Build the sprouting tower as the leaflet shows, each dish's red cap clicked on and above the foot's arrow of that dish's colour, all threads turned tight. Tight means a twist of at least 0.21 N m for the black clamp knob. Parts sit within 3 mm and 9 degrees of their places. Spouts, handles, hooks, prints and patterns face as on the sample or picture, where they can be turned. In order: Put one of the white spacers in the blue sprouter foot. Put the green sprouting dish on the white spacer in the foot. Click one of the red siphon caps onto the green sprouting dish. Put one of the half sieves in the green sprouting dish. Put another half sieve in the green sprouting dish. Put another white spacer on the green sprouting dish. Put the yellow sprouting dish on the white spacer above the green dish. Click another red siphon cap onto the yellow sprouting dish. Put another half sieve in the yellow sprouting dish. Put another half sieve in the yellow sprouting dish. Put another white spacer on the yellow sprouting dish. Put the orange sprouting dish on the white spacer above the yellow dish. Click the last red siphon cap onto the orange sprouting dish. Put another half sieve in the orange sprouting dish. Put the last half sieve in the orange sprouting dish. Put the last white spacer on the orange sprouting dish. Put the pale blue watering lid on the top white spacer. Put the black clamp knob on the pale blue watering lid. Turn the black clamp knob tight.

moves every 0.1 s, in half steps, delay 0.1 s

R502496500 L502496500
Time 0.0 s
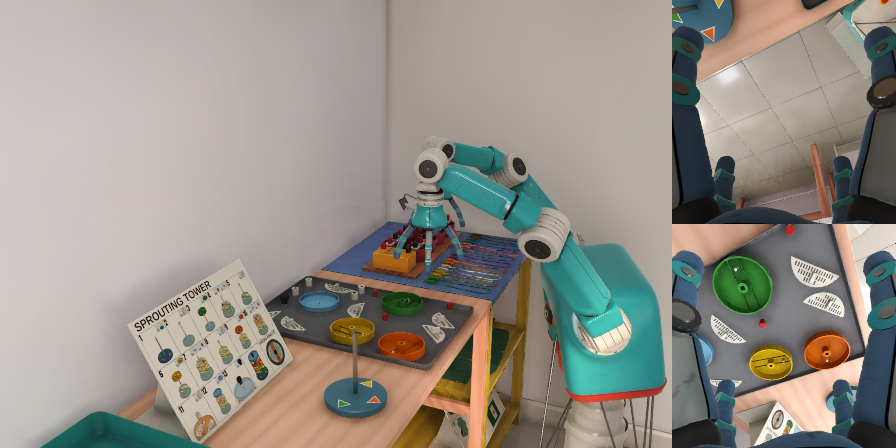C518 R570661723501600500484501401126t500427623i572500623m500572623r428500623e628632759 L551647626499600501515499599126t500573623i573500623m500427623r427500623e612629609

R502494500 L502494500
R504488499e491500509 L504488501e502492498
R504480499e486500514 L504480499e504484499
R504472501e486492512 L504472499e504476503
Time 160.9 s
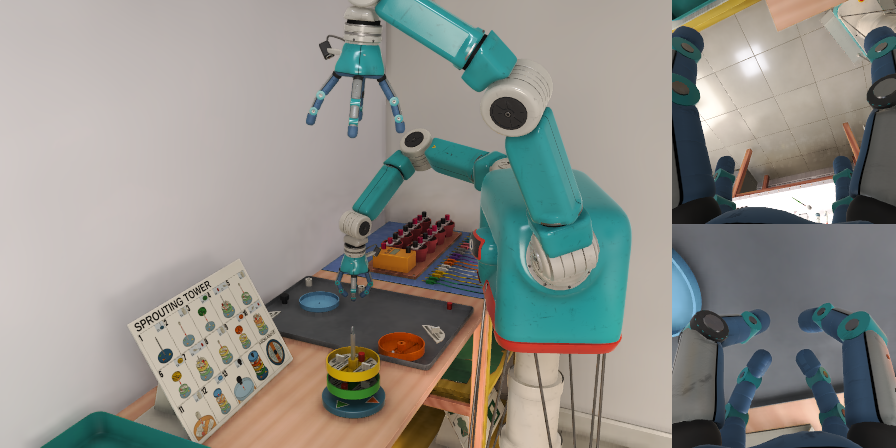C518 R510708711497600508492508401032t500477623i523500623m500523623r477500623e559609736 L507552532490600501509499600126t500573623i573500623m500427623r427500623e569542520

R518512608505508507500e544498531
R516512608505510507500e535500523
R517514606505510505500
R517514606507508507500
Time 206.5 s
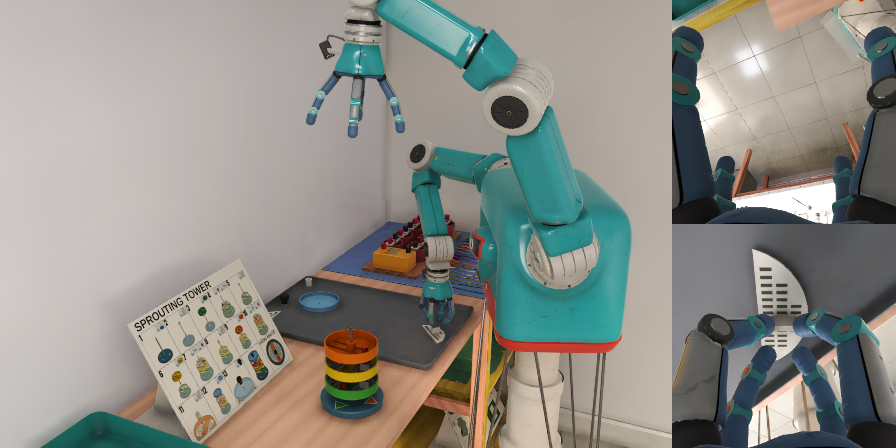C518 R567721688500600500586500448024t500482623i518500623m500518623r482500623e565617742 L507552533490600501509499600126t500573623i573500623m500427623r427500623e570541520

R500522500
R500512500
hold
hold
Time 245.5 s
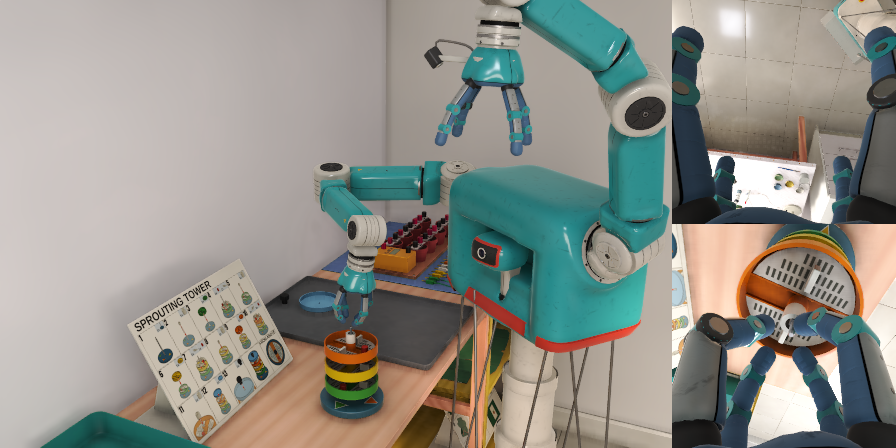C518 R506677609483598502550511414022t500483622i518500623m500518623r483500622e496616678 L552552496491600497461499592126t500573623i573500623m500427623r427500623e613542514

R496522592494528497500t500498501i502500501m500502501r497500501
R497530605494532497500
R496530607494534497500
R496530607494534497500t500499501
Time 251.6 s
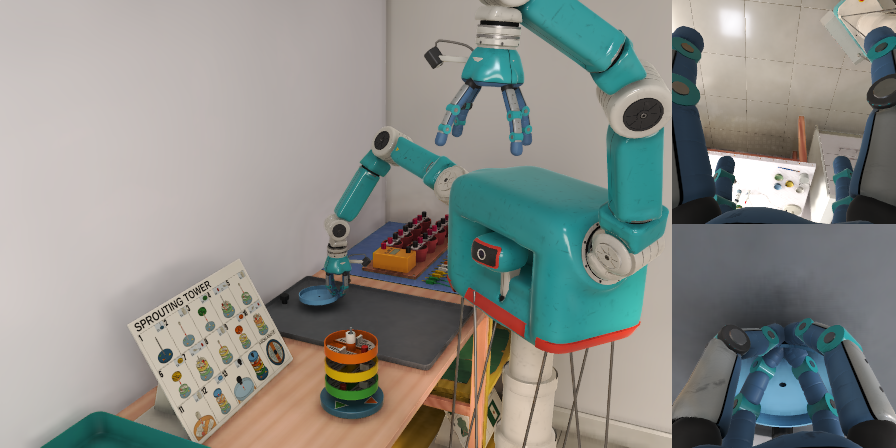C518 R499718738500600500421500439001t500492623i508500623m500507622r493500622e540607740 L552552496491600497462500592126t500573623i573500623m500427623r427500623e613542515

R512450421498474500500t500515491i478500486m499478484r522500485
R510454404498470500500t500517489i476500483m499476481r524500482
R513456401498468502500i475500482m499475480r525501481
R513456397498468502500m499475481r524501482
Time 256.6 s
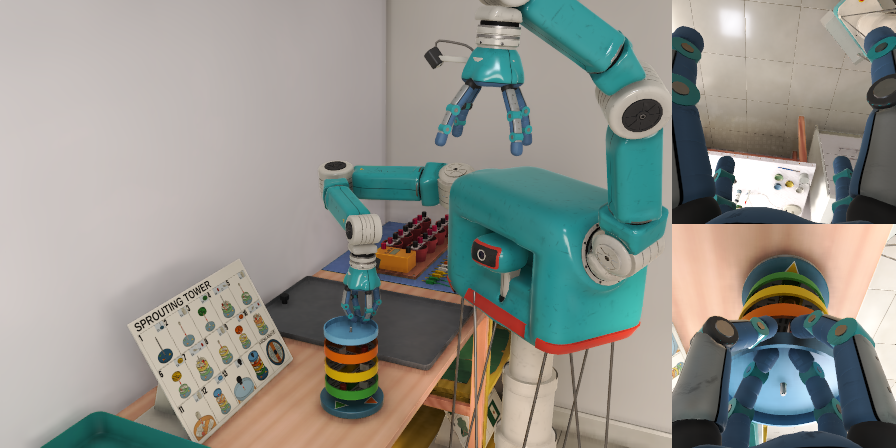C518 R512683620496600495536496407019t500483623i516500623m500516622r485500623e499619693 L552552496491600497462499592126t500573623i573500623m500427623r427500623e612542515

hold
hold
hold
R502484500
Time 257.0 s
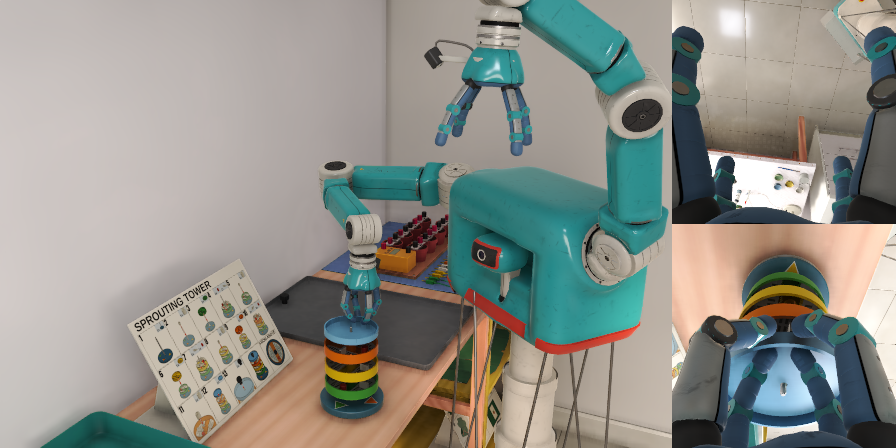C518 R512683620496600495536496407020t500483623i517500623m500517623r483500623e499619693 L552552496491600497462499592126t500573623i573500623m500427623r427500623e612542515

R502466500502500500500
R499448504
R496440512t500496500i504500500m500504500r496500500
R487460532t500489500i511500500m500511500r488500500
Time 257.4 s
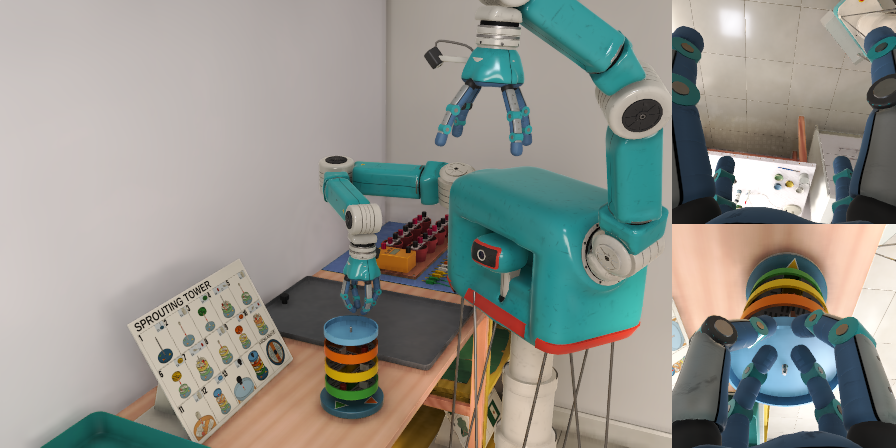C518 R512675620496600496536497407021t500483623i517500623m500517623r483500623e499616693 L552552496491600497462499592126t500573623i573500623m500427623r427500623e612542515

R478490555502500502500t500489500i511500500m500511500r489500500
R469514576504500503500
R463526588504502503500
R462532593504502503500
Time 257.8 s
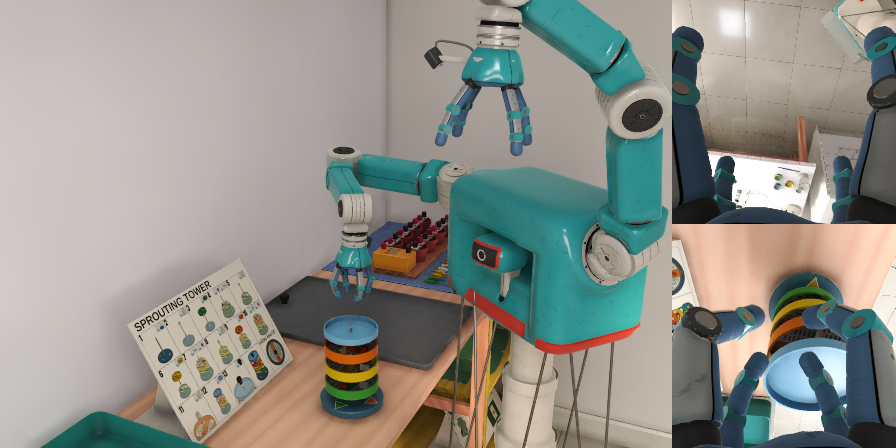C518 R506674634495600497536500407042t500472623i527500623m500527623r473500623e504612705 L552552496491600497462499592126t500573623i573500623m500427623r427500623e612542515

R462532595503502505500e551486578
R460532593
R460532593501502504500
R462534593503502505500
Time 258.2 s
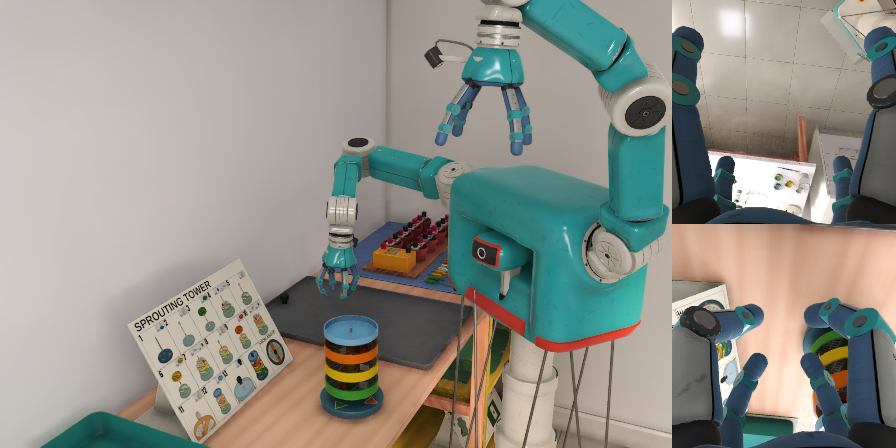C518 R497682654492600499535502406043t500472623i528500623m500528623r472500623e515610721 L552552496491600497462499592126t500573623i573500623m500427623r427500623e613541514

R460532595503502505500
R460532595504502503500
R460530595504502503500
R460530593503502505500
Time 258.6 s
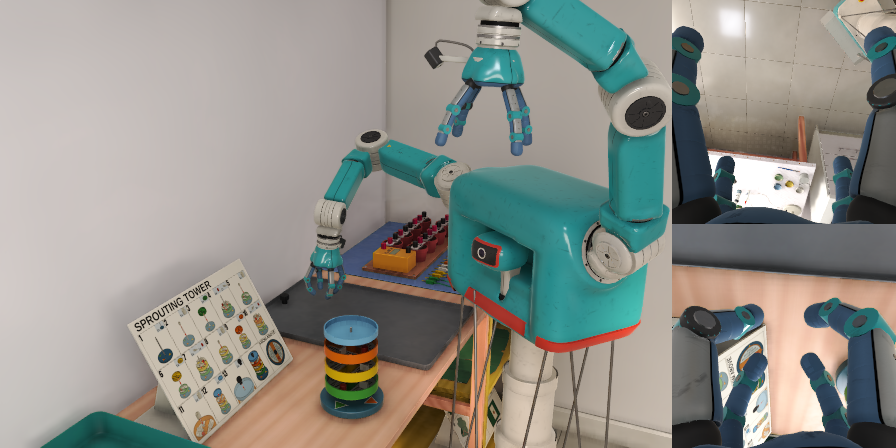C518 R488690675490599502533505406043t500472623i528500623m500528623r472500623e525607731 L552552496491600497462499592126t500573623i573500623m500427623r427500623e613541514

R460532593503502505500
R460532593503502505500
R460530593503502505500
R460532593
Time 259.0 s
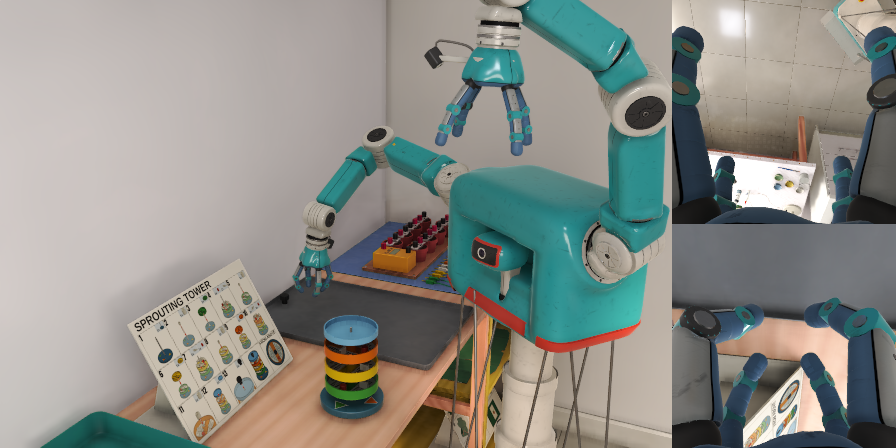C518 R479697695487599504532508406043t500472623i528500623m500528623r472500623e531606735 L552552496491600497461499592126t500573623i573500623m500427623r427500623e613541514

R460532593503502505500
R460530593503502505500
R460530593503502505500
R460532593
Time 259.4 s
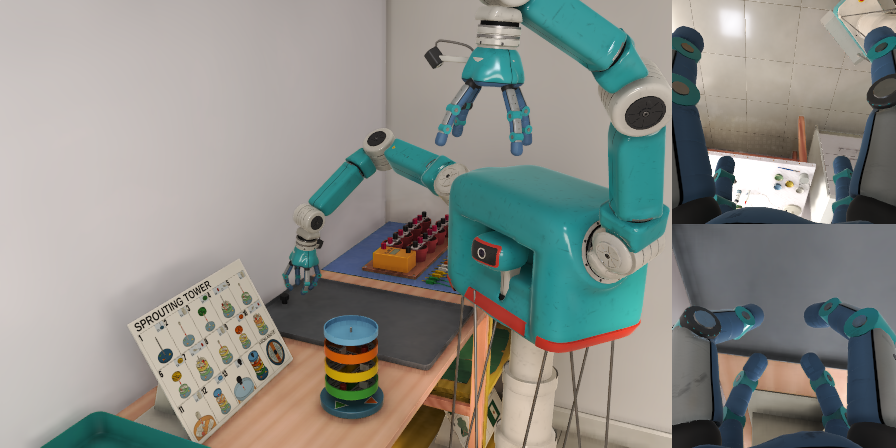C518 R470704716485599507530511405043t500472623i528500623m500528623r472500623e533608737 L552552496491600497462499592126t500573623i573500623m500427623r427500623e613541514

R462532591504502503500e483528491
R463528588503502505500e479528489
R464524580503500505500
R475518561504500503500
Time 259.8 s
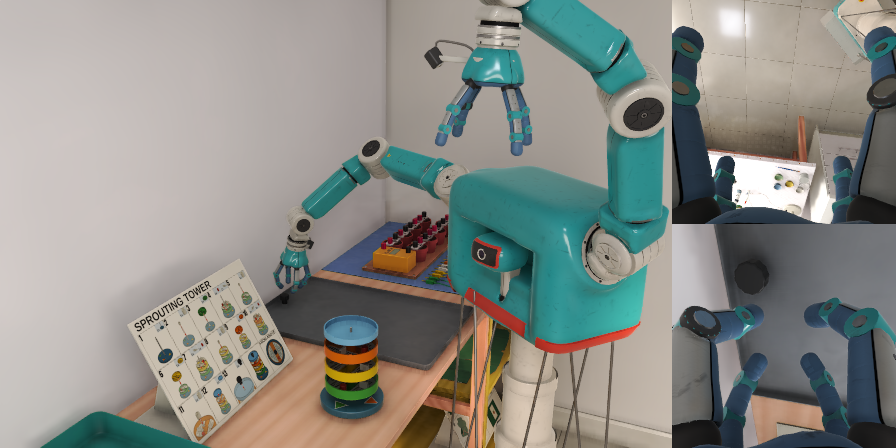C518 R462712736483598509529513405043t500472623i528500623m500528623r472500623e529614735 L552552496491600497462500592126t500573623i573500623m500427623r427500623e613542515

R484512538502500502500
R493504517
hold
R500496500
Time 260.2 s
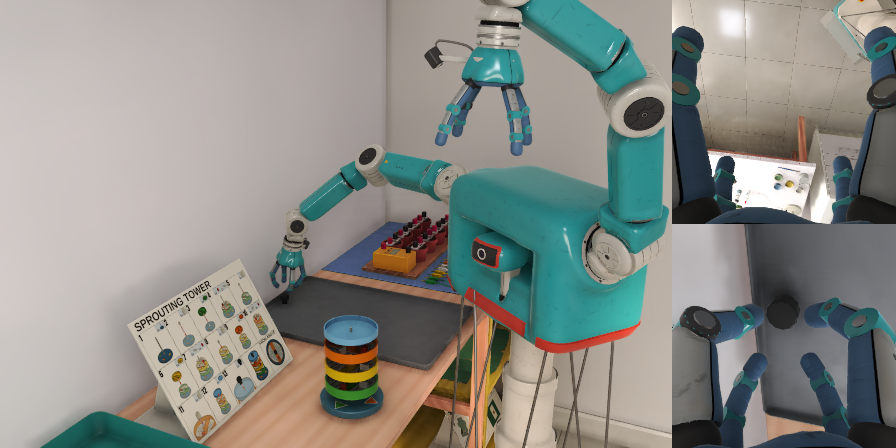C518 R459714743482598510529515405043t500472623i528500623m500528623r472500623e527619734 L552552496491600497462499592126t500573623i573500623m500427623r427500623e613542515

hold
R500500500
R498510502
R497522506
R495532507
R493536507
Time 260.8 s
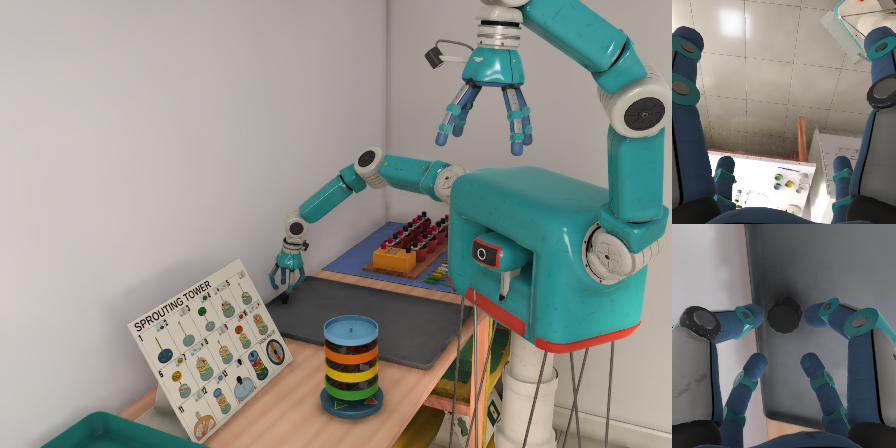C518 R458717744482598510529515405043t500472623i528500623m500528623r472500623e526621733 L552552496491600497462499592126t500573623i573500623m500427623r427500623e613542515

R493530503
R497522504
R500512502500502502500
hold
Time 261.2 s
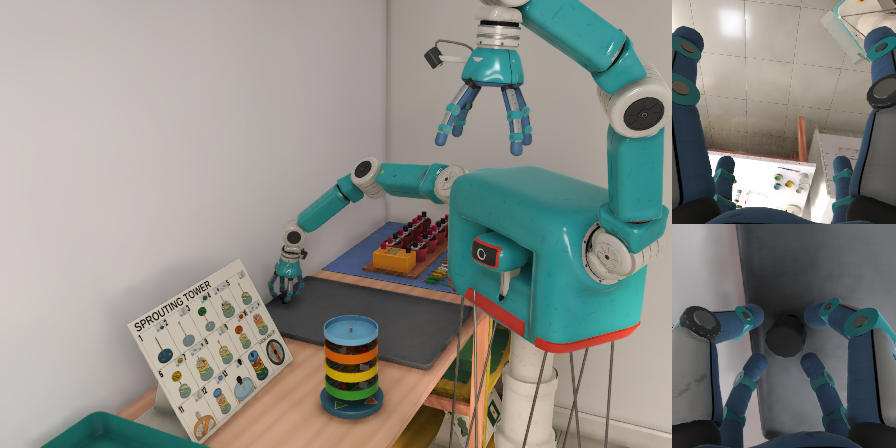C518 R457724745482598510529515405043t500472623i528500623m500528623r472500623e524628731 L552552496491600497462499592126t500573623i573500623m500427623r427500623e613542515

hold
Rt500505500i495500500m500495500r504500500
Rt500506500m500494500r505500500
Rt500506500i494500500m500494500
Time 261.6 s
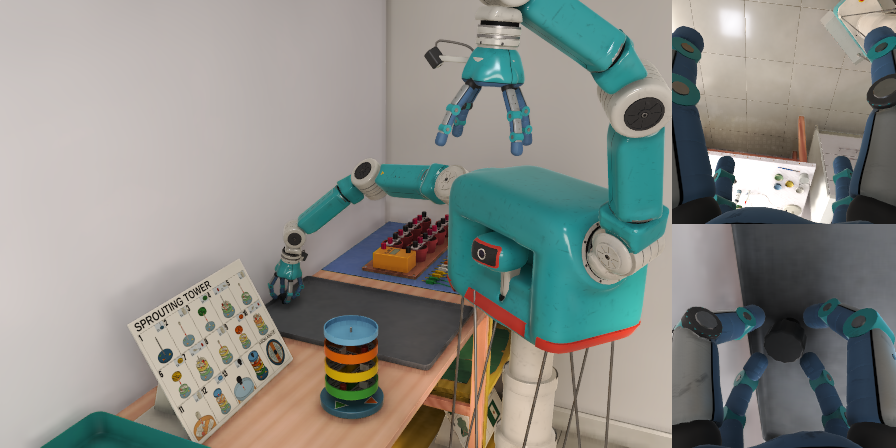C518 R457725745481598510528515405039t500474623i526500623m500526624r473500623e524628731 L552552496491600497461499592126t500573623i573500623m500427623r427500623e613542515

Rt500506500i494500500m500494500r505500500
Rt500506500i494500500m500494500r505500500
Rt500506500i494500500m500494500r505500500
Rt500501499i499500499m500499499r505500500
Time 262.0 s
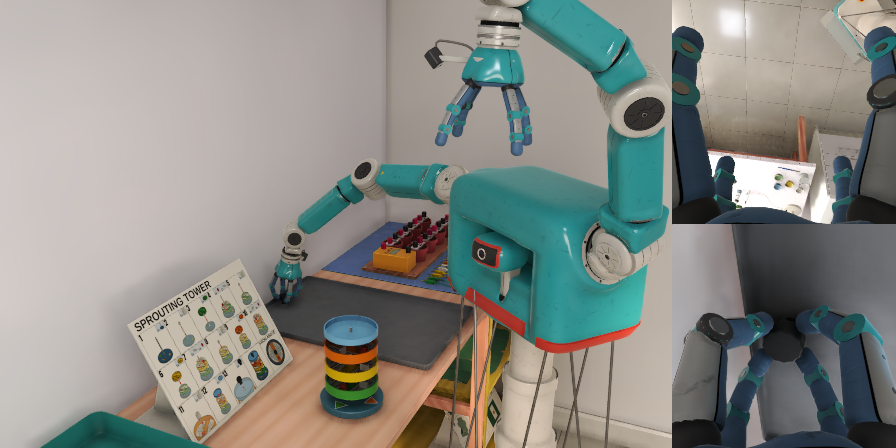C518 R457725745481598510528515405027t500480624i521500624m500521624r479500623e524628731 L552552496491600497461499592126t500573623i573500623m500427623r427500623e613542515

Rt500502499i497500499m500497499r501500500
R500498500t500509496i488500495m500487494r510500496
Rt500515493i480500490m500479490r518500491
Rt500517492i477500488m500476487r521500488
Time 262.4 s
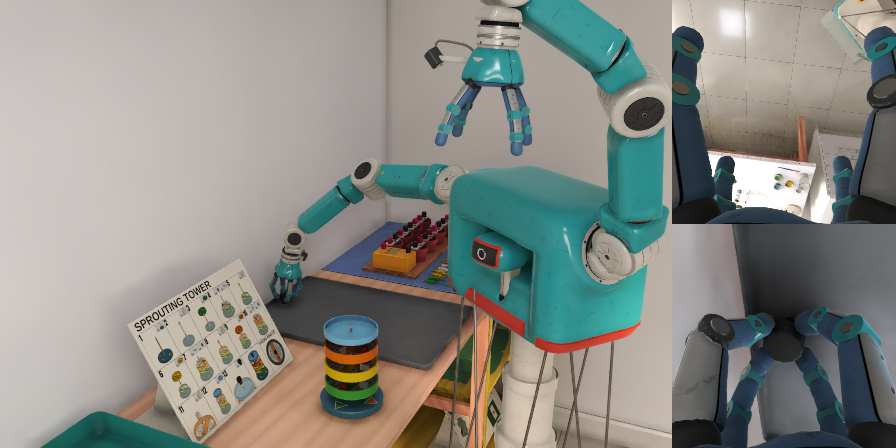C518 R457725745481598510528515405025t500482623i519500623m500520624r481500623e524628731 L552552496491600497462499592126t500573623i573500623m500427623r427500623e613542515

Rr520500489
Rt500513494i482500491m500480490r516500492
hold
hold
R504484499
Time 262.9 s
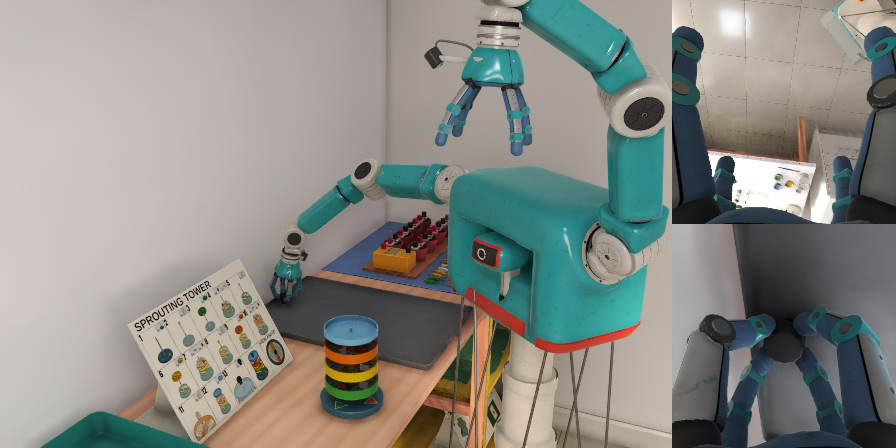C518 R457725745481598510528515405024t500482623i519500623m500519624r482500623e524628731 L552552496491600497462499592126t500573623i573500623m500427623r427500623e613542515

R507468495
R514452490
R520448477500500498500
R525464451
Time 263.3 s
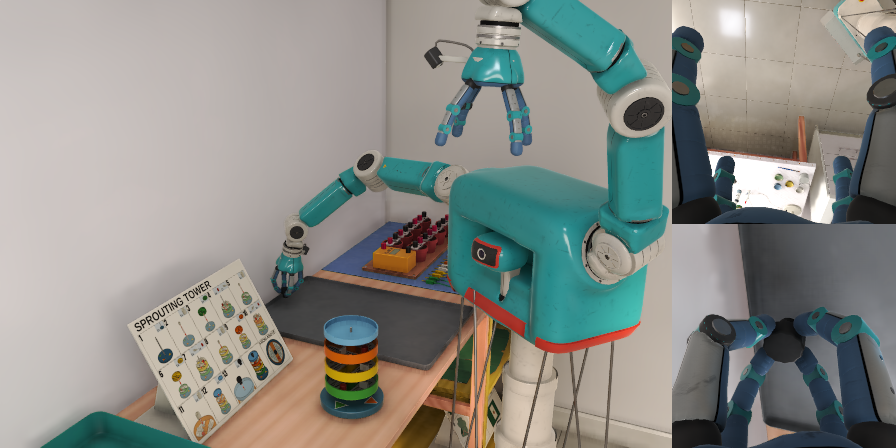C518 R459718743481598510528515405024t500482623i519500623m500519624r482500623e526623733 L552552496491600497461500592126t500573623i573500623m500427623r427500623e613542515

R531488426498500498500
R535502410499500496500
R534506404499500496500
R535508402497500495500e489494490
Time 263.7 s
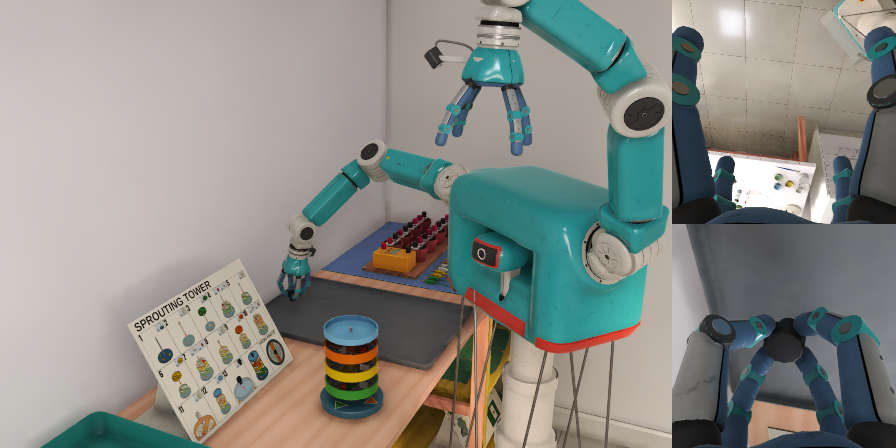C518 R465715726483598510528514405024t500482623i519500623m500519624r482500623e528616735 L552552496491600497461500592126t500573623i573500623m500427623r427500623e613542515

R537508402
R536506404498500498500
R533506412499500496500
R524510431
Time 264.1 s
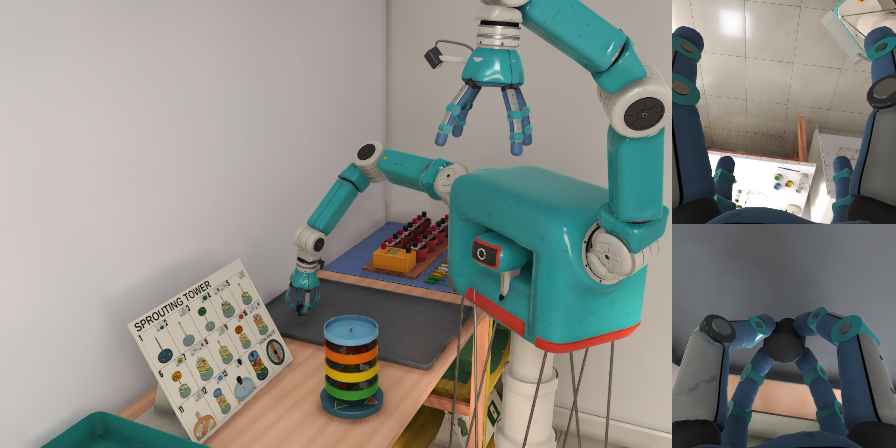C518 R473717705485599508529512405024t500482623i519500623m500519624r482500623e526616732 L552552496491600497461500592126t500573623i573500623m500427623r427500623e613542515

R517514454498500498500
R509516477
R505520491
R502522500
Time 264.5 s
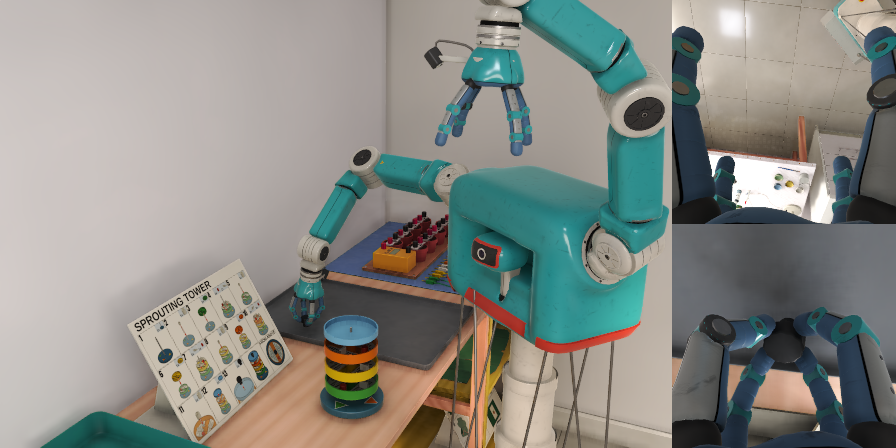C518 R476721696487599507529511405024t500482623i519500623m500519624r482500623e523619730 L552552496491600497462499592126t500573623i573500623m500427623r427500623e613542515

R502518500t500510495i486500493m501485493r512500494
R502510500t500503498i495500498m500495498r504500498
Rt500499500i501500500m500501500r499500500
Rt500499500i502500500m500502500r499500500
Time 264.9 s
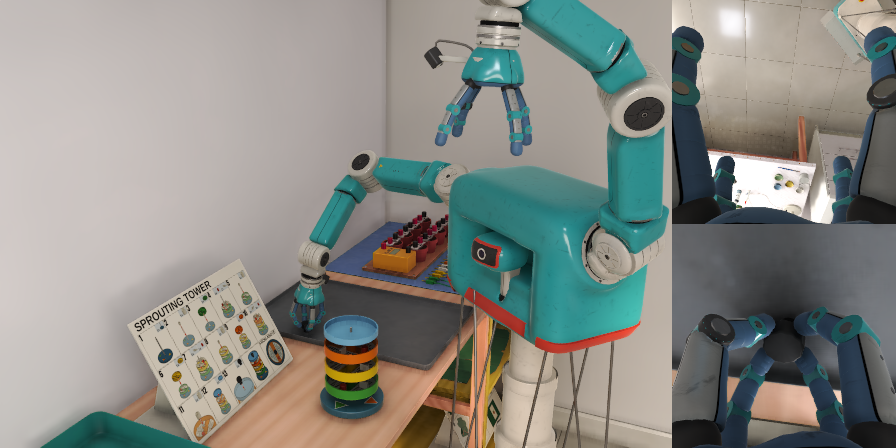C518 R476724696487599507529511405026t500481623i519500623m500520624r481500623e522622729 L552552496491600497462499592126t500573623i573500623m500427623r427500623e613542515

Ri501500500m500501500
Rt500498500i501500500m500501500r499500500
Rt500498500i501500500m500502500r498500500
hold
Rt500497500i503500500m500503500r497500500
Rr498500500
